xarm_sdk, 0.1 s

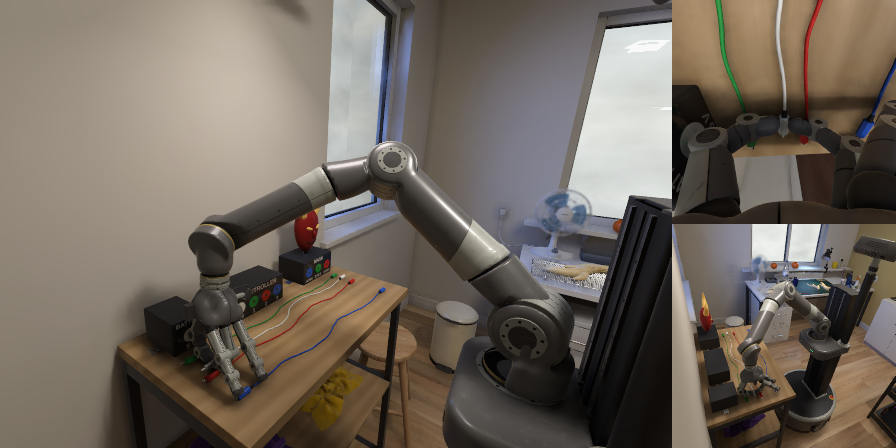R 634 226 857, -5 13 -99, -99 10 6, 10, tips 0 -18 157, 30 125 157, 0 15 160, -30 125 157. Base. Camera 128 614 1342, 47 -85 -25, -87 -50 5
arm.set_servo_cartesian([634.4, 225.9, 857.5, 176.4, 7.0, -96.2])
arm.set_gripper_position(53)
arm.move_thumb(0.0, -17.9, 157.4)
arm.move_index(30.3, 124.5, 157.2)
arm.move_middle(0.0, 14.9, 159.9)
arm.move_ring(-30.3, 124.5, 157.2)
base.move(0.0, 0.0, 0.0)

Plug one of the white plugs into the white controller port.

arm.set_servo_cartesian([634.2, 226.6, 855.8, 175.9, 7.0, -96.1])
arm.set_gripper_position(21)
arm.move_thumb(0.0, -15.0, 157.3)
arm.move_index(30.3, 124.7, 157.0)
arm.move_middle(0.0, 12.9, 159.9)
arm.move_ring(-30.3, 124.7, 157.1)
base.move(0.1, 0.0, 0.0)
